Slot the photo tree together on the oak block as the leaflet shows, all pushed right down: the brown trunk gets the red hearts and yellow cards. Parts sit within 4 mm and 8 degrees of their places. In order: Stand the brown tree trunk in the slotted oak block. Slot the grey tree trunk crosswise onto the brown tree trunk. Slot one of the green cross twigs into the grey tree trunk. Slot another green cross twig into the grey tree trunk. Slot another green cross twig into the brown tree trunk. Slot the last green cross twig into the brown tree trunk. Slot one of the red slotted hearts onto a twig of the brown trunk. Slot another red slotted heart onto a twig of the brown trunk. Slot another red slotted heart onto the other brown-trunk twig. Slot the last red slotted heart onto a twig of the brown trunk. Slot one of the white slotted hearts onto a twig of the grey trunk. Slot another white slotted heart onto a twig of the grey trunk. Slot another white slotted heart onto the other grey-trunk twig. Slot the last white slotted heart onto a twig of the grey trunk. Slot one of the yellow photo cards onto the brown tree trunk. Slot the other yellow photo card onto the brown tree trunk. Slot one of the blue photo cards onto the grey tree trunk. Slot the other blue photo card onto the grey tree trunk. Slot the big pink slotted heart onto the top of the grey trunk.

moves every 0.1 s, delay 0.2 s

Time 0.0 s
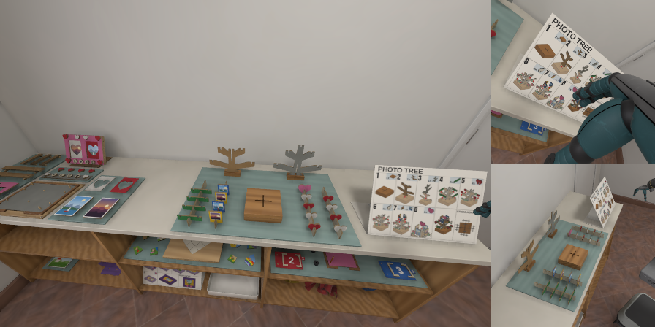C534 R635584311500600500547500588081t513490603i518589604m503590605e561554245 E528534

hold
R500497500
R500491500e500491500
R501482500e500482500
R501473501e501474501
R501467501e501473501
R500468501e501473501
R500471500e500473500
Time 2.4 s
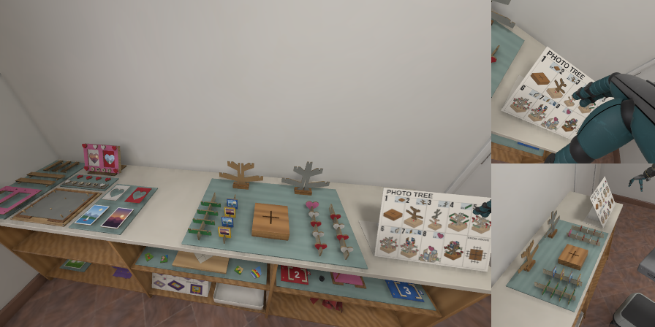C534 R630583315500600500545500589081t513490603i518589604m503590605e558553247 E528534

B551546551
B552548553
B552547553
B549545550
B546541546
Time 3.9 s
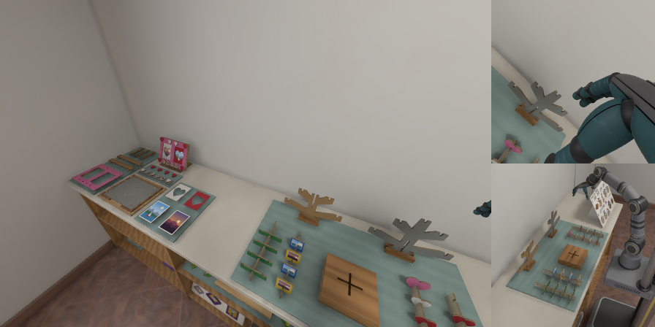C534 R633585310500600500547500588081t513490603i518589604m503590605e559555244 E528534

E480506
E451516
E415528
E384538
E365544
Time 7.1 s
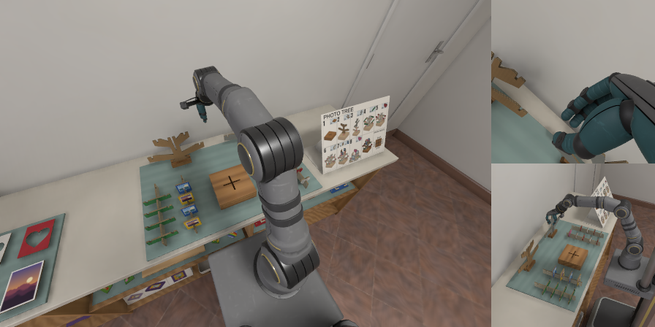C551 R459607393498600499460500592011t513528603i518550604m504553605e512554303 E477551

R442529515499499503500m500501501
R444531515
R446531516500499503500t500498501
R452532515500500503500
R459532513500500504500
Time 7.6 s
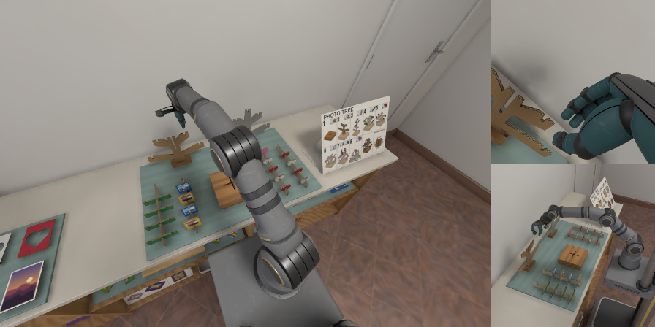C551 R434619399495600497459501591017t512525604i518554605m503554605e497570315 E477551

R474529508
R487523504
R496513502500500501500
R500506501
hold
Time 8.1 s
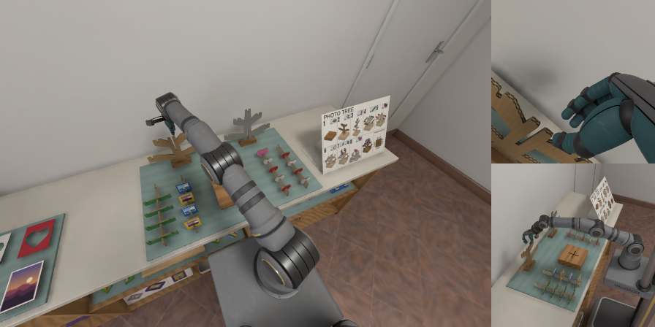C551 R423631402492600497459500591017t513524605i518554605m503554605e490586320 E477551

hold
R501499500
hold
hold
R501499500
R502498500
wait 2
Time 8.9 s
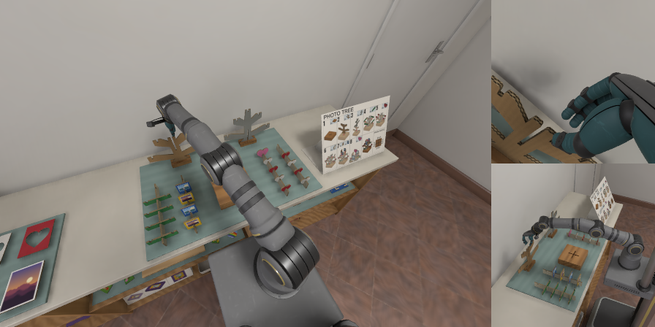C551 R423631402492600496459500591017t513524605i518554605m503554605e490586321 E477551

hold
R502507500
R502514500
R502522500
R501525500
R501525500
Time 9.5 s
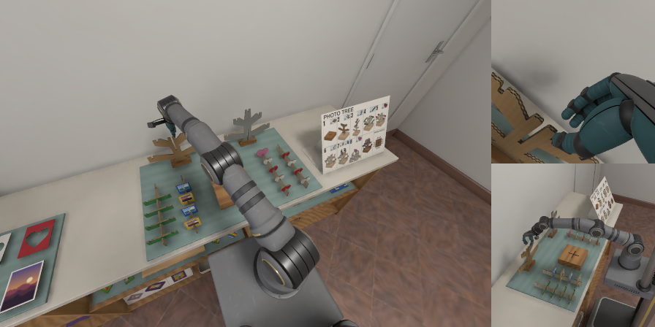C551 R423634402492600496459500591017t513524605i518554605m503554605e490586320 E477551

R501521500
R501513500
hold
hold
Rt500504500i500498500m500497500
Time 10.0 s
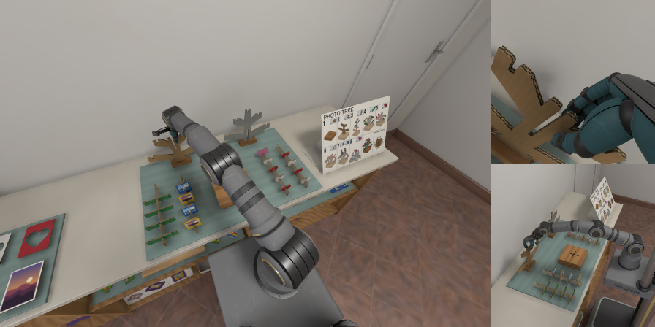C551 R423643402492600496459500591017t513524605i518554605m503554605e490587321 E477551

Rt500506500i500495500m500494500
hold
Rt500506500i500495500m500494500
Rt500505500i500495500m500494500
Rt500505500i500495500m500494500
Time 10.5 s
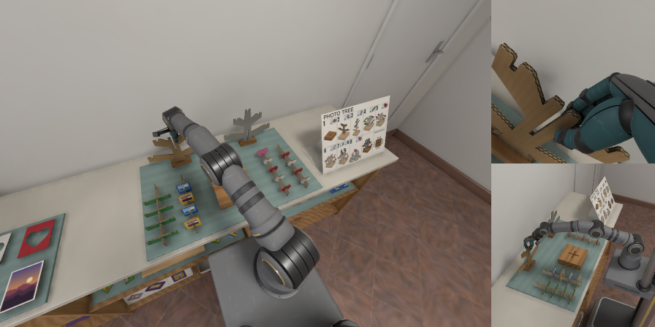C551 R423643402492600496459500591005t513531605i518549605m503548606e490587321 E477551

Rt500500499i500494500m500499499
Rt500505498i500498499m500498498
Rt501509497i500497498m500497498
hold
hold
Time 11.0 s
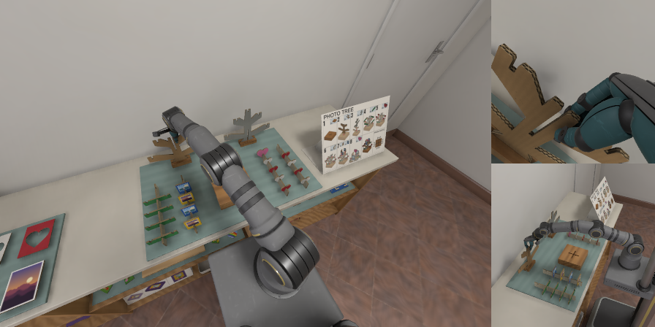C551 R423643402492600496459500591003t513531605i518546606m503546605e490587321 E477551

hold
R501492501
R501483501
R503472500
R506466498
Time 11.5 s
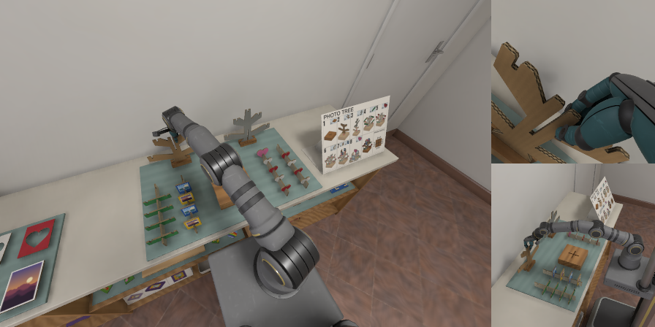C551 R423641402492600496459500591002t513532605i518547605m503546606e490587321 E477551

R518468495
R532473491
R547479487
R556481484
R560483483
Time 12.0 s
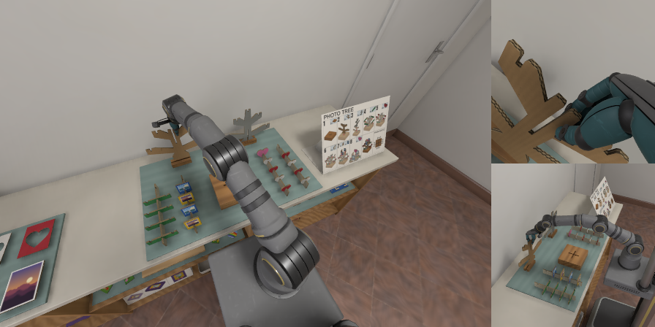C551 R432629400492600497459500591002t513532605i518547605m503546606e496573316 E477551

R561483482
R560485478
R559487474
R556492467499500499500
R554496463
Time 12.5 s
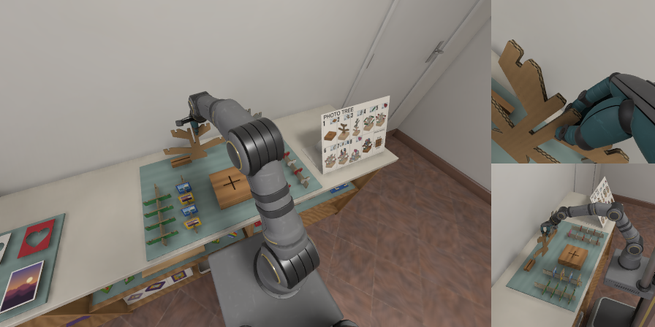C551 R457622392491600497459499591002t513532605i518547605m503546606e512555305 E477551

R552499459
R551500458
R550501458
R548503459
R541507464t500507498i499495498
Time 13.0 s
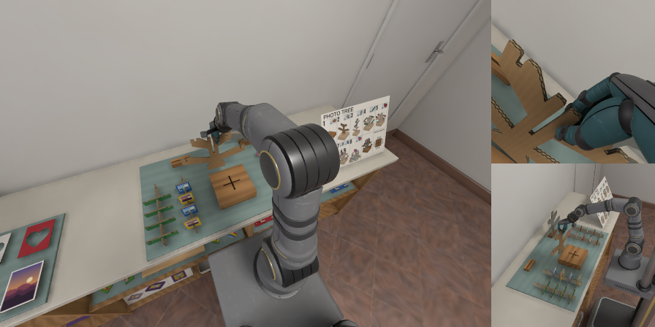C551 R480621375492600497459499591002t513532605i518547605m503546606e525546287 E477551

R533512471
R521516483
R511517492
R504513498
hold
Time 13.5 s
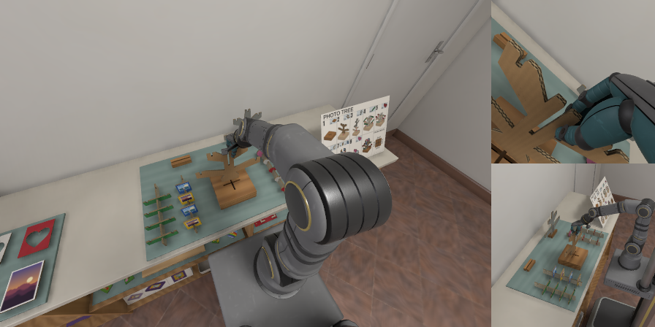C551 R493626364492600497459500591002t513532605i518547605m503546606e530544276 E477551

hold
hold
hold
hold
R500500501
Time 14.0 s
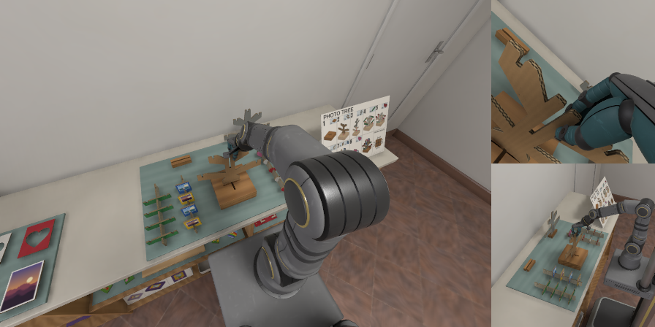C551 R493628364492600496459500591002t513532605i518547605m503546606e530544276 E477551

hold
R499501501
hold
R500500501
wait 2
R500501501501499500500
R500502501501498499500
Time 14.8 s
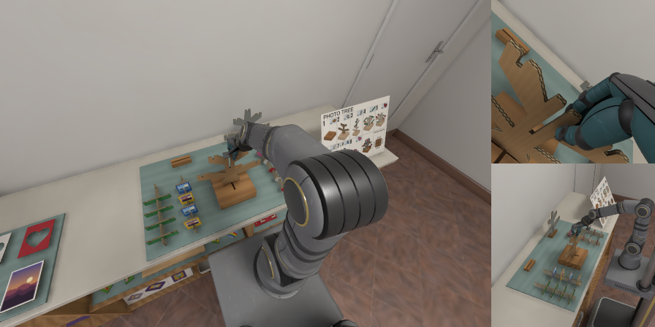C551 R493628364492600496459500591002t513532605i518547605m503546606e529544277 E477551

R500503500501496499500
R500503500501496499500t499507498i500496499
R500503500501495499500
R500503500
R500502501501497500500
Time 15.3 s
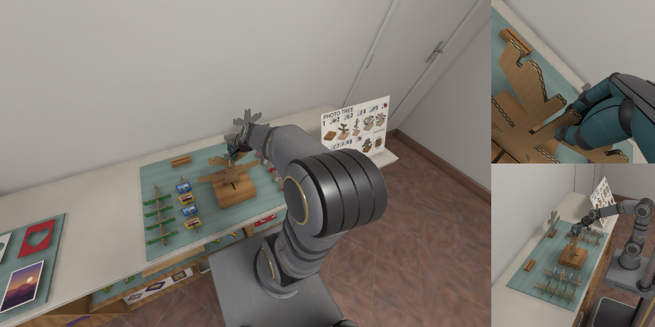C551 R493629364494600498454499589002t512532605i518547605m503546606e529545277 E477551

hold
hold
hold
hold
R500500500500501500500
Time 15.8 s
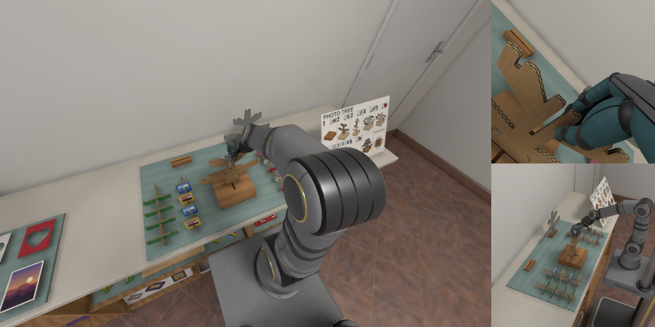C551 R492630364494600498452498588002t512532605i518547606m503546606e529545278 E477551

R500501499500502501500
R500503499
R501505500
R501506500499501501500
R501507501
R500507500
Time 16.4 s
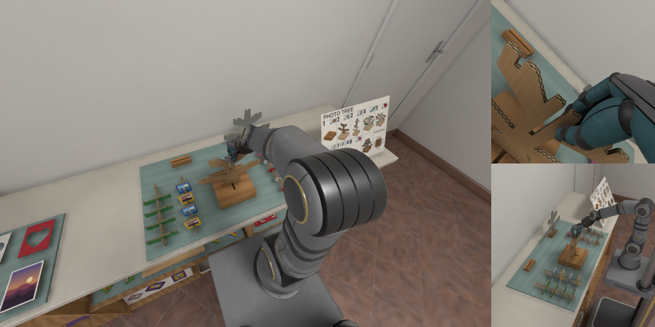C551 R492631363493600499454498589002t512532605i518547606m503546606e529545278 E477551

R500507501500500500500
R500506501
R500505501
R500504501
R500505500
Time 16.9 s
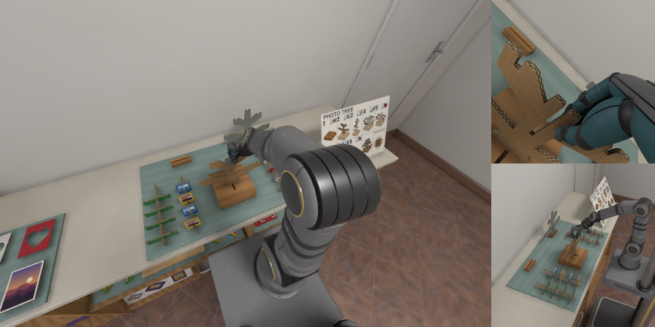C551 R492634363492600498454498589002t512532605i518547605m503546606e529545280 E477551

R501505500
R501504500
hold
R500501501
hold
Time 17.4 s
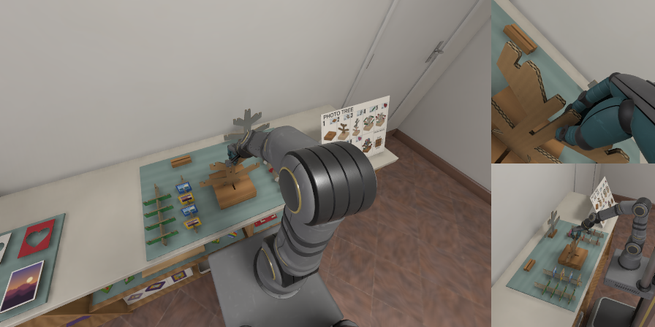C551 R493636363492600498455498589002t512532605i518547605m503546606e528545281 E477551

hold
R500500500
hold
hold
R500500501
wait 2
Rt500504499i500497499m500499499
Rt500501500i500499500m500499500
Rt500499500i500501500m500501500
Rt500498500i500502500m500502500
Rt500498500i500503500m500503500
Rt500497500i500503500m500503500
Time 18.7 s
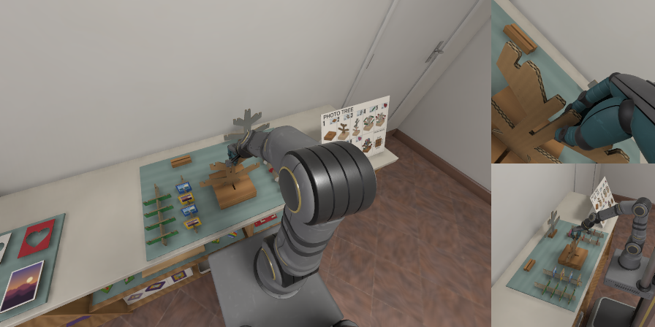C551 R492636363492600498454498589005t512530605i518548606m503547606e528545281 E477551

Rt500494500i500506500m500507500
hold
hold
Rt500499500m500501500
hold
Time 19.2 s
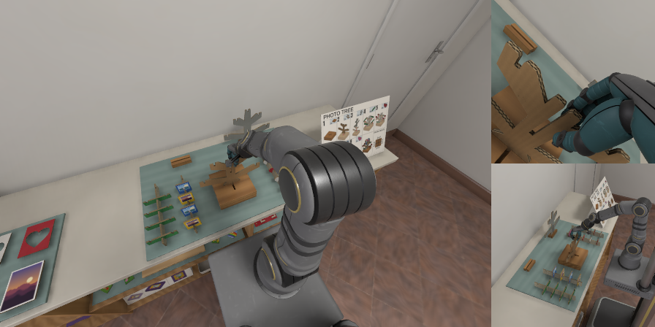C551 R492636363492600498454498589018t512524605i518554606m503554606e528545281 E477551

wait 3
R500493500
R500484501
R500469501
R501460503
R501459513501500497500
R502464525503501495500
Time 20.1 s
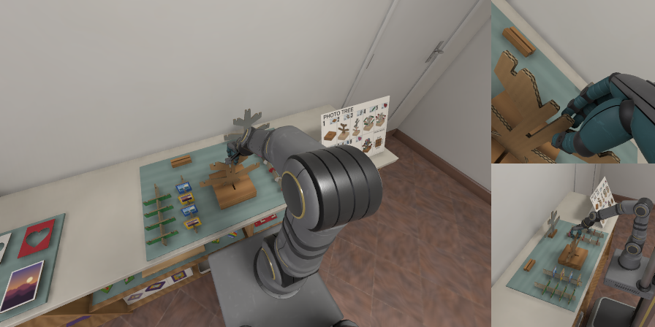C551 R492629363492600498454498589017t512524605i518554606m503554606e530544276 E477551

R502474542504501491500
R501482554505502489500
R500488562505502487500
R498490565506502487500
R495490565506501487500
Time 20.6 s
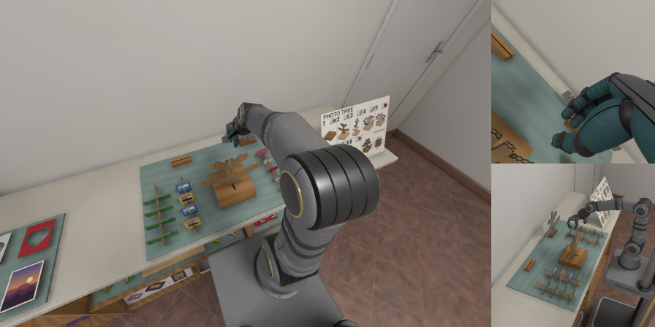C551 R493617378503600503456499590017t512524605i518554606m503554606e527545285 E477551

R493490564506501488500
R494492565506501489500
R497495565505502489500
R506499564505501491500
R514504562504501492500
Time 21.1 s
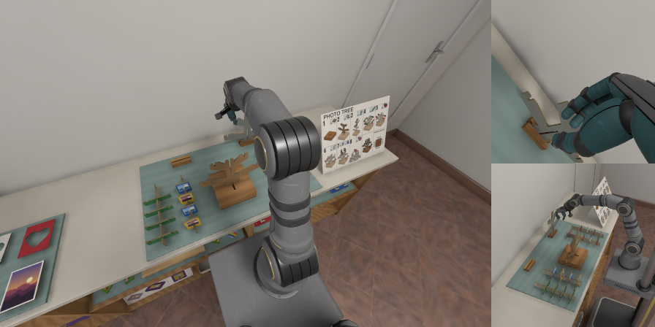C551 R492612405521597510457500590017t512524605i518554606m503554606e518554307 E477551

R524508559503500495500
R530512555502500496500
R530517548502500498500
R526520539
R517521525
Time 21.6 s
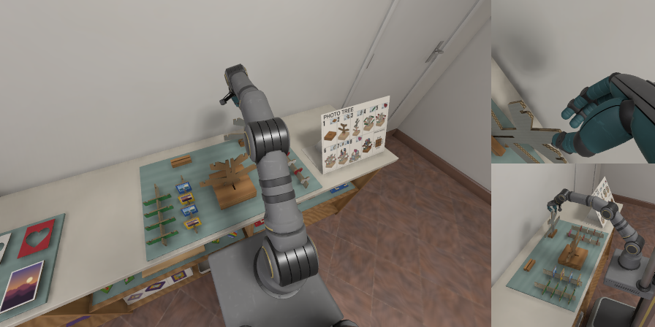C551 R501615432531594513459501591017t512524605i518554606m503554606e517573327 E477551

R509519513
R504513505
R501506501
hold
hold
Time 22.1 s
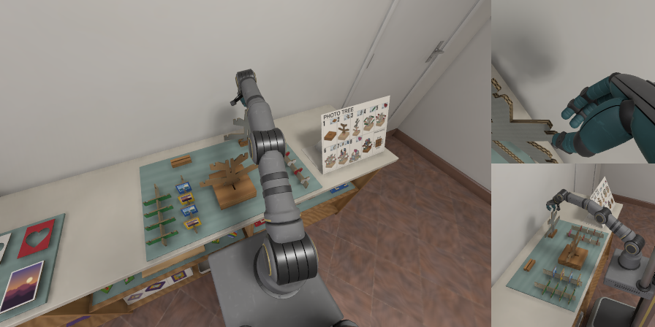C551 R505622439531594514459500591017t512524605i518554606m503554606e519583333 E477551

hold
hold
hold
R500499499
hold
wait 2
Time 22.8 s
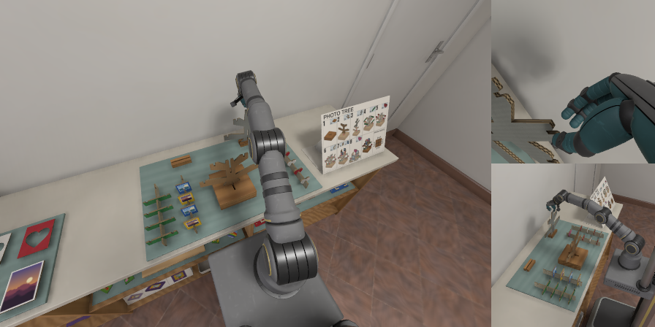C551 R505623439531594514459500591017t512524605i518554606m503554606e519582333 E477551

hold
R501504500
R502509500
R502517500
R502521501
R501520500
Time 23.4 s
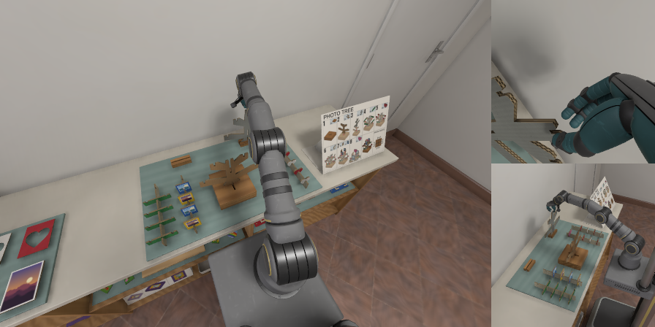C551 R505625439531594514459500591017t512524605i518554606m503554606e519582332 E477551

R500516500
R500509500
hold
hold
Rt500506500i500496500m500496500
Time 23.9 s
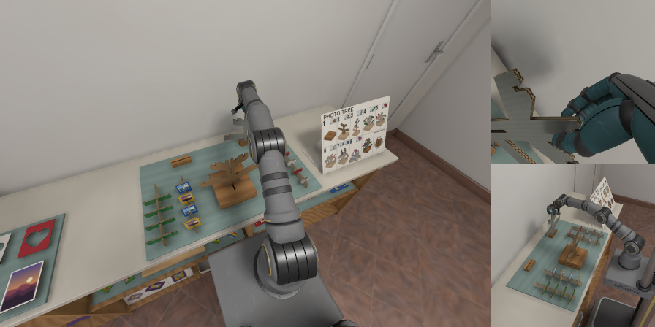C551 R505631439531594514459500591017t512524605i518554606m503554606e518582333 E477551

Rt500508500i500494500m500494500
Rt500508499m500494499
Rt500508499i500493499m500494499
Rt500507500i500494500m500494500
Rt500501500m501500500
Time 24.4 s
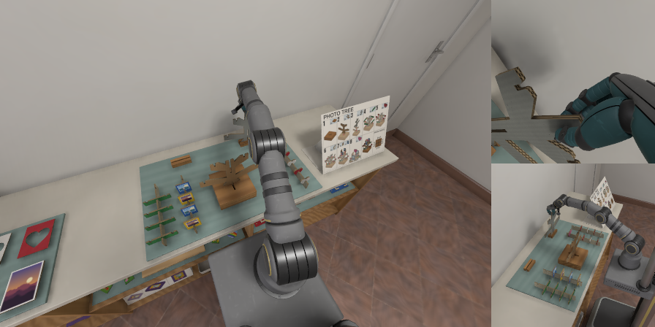C551 R505631439531594514459500591004t512532605i518549606m503548605e519582333 E477551

Rt501505498i499497499m501499499
Rt502509496i499496497m501499498
hold
Rt501510497i500494498m500495499
hold
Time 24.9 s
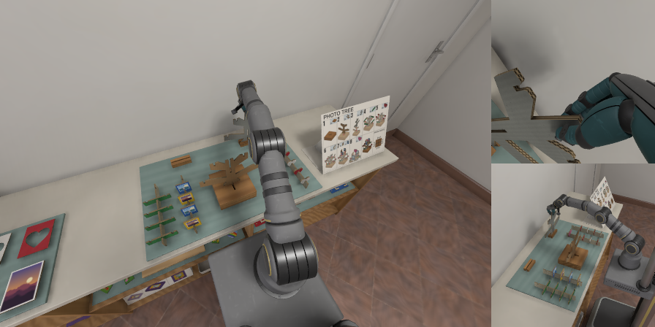C551 R505631439531594514459500591002t513533605i518547605m504548605e519582333 E477551

hold
hold
hold
R500492500
R500482500
R499470498
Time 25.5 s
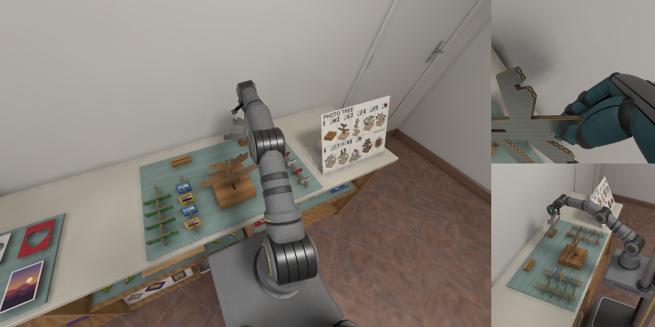C551 R505631439531594514459500591002t513532605i518546606m504547606e519582333 E477551

R498463495
R492459485
R485458474500499499500
R481458461500495499500
R481459451500490500500
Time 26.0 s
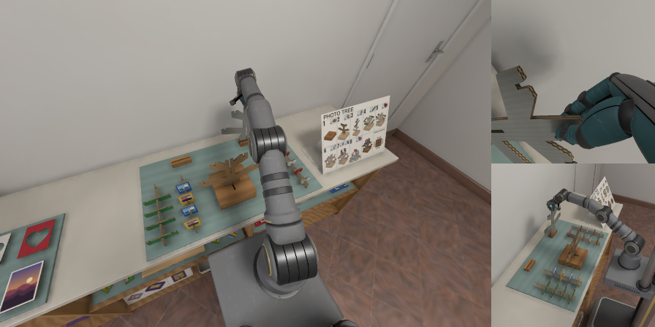C551 R503616435531594515459500591002t513532605i518547606m504547606e518576329 E477551

R484461444500484500500
R487462441499480500500
R489463440499477500500
R490462441499476500500
R490462441499476500500
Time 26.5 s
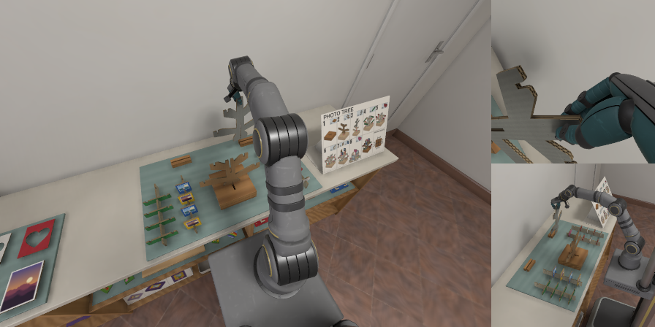C551 R496600413527594521439499580002t513532605i518547606m504547606e523554308 E477551

R490462441499476500500
R490463441499476500500
R490463441499476500500
R490464443499476500500
R490466446499476500500
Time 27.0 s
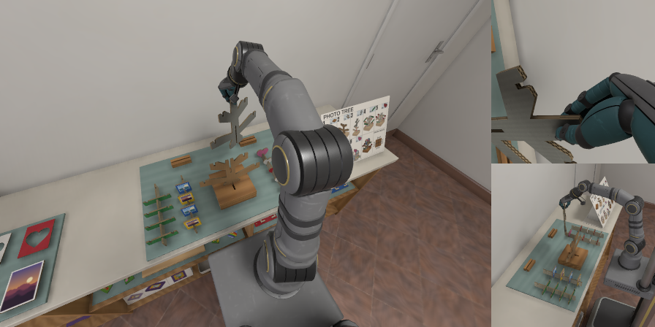C551 R492582385518594530414500551002t513532605i518547606m504547606e527546287 E477551

R492470452499475500500
R494473458499475500500
R496478466499476501500
R497482472499476501500
R498488479499476500500
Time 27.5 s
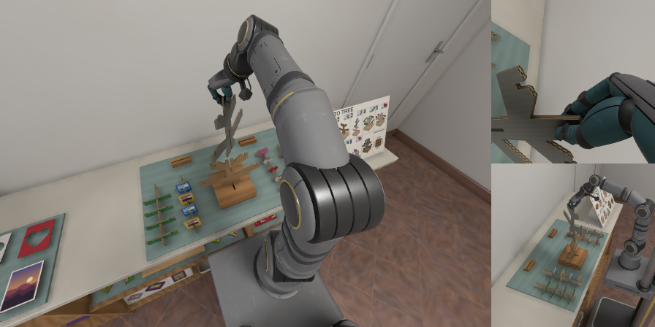C551 R488572367508594534402500521002t513532605i518547606m504547606e528544274 E477551

R500492486499476500500
R502498493499476500500
R504501498499476500500
R504503500500476500500
R504504501500478500500
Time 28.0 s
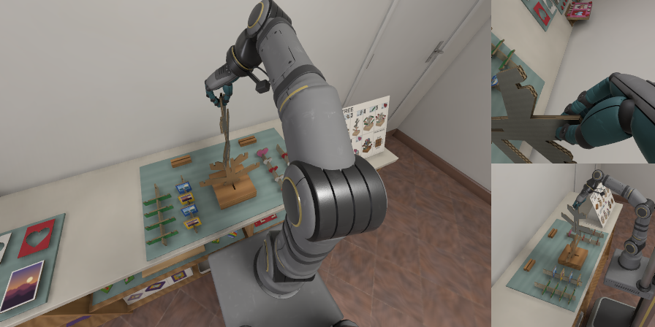C551 R488569360494594534402500482002t513532605i518547606m504547606e529545277 E477551

R504507502500481500500
R503512502499485500500
R502516501499490500500
R501519501
R501514500
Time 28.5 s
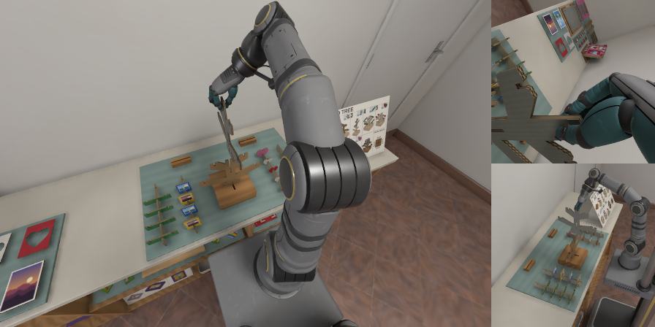C551 R489573361486594531409500459002t513532605i518547606m504547606e529545284 E477551

hold
hold
R500500501
hold
hold
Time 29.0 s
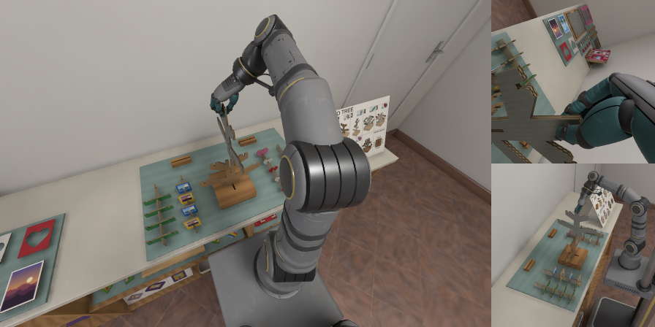C551 R489576361486594531409500459002t513532605i518547606m504547606e529545284 E477551

hold
R500500501
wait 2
R500502502501499501500
R501504502502497503500
R501506502502497504500
R501506501
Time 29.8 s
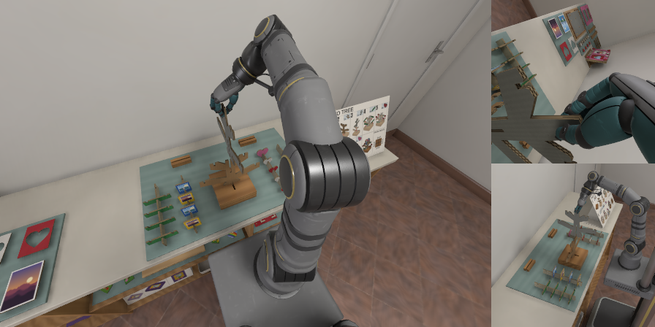C551 R489576361485594531409500459002t513532605i518547606m504547606e529545284 E477551

R500507501
R500507501
R500506501
hold
hold
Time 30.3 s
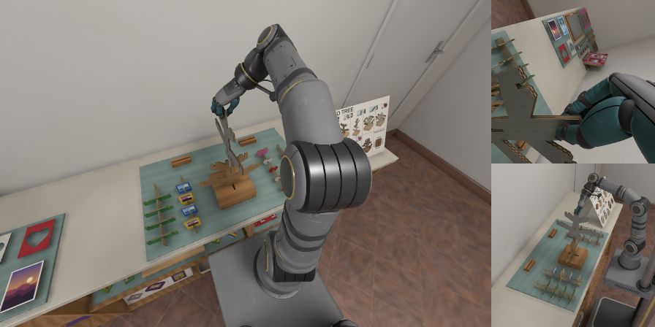C551 R489579361482593532410497456002t513532605i518547606m504547606e529545284 E477551

hold
R500505500
R500512500
R500521500
R500528501t502510497i499495498m500496497
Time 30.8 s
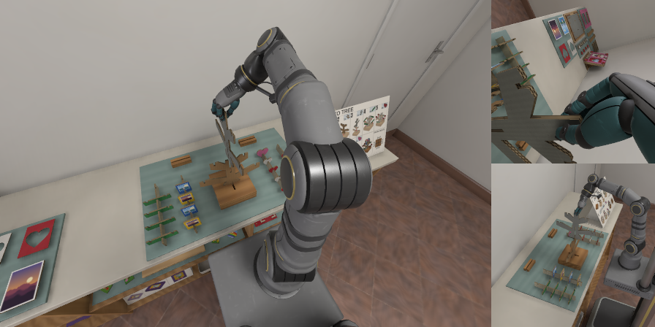C551 R489581361482593532410497456002t513532605i518547606m504547606e529545283 E477551

R500531501
R500531500
R500526500500500501500
R501520500
R501512500
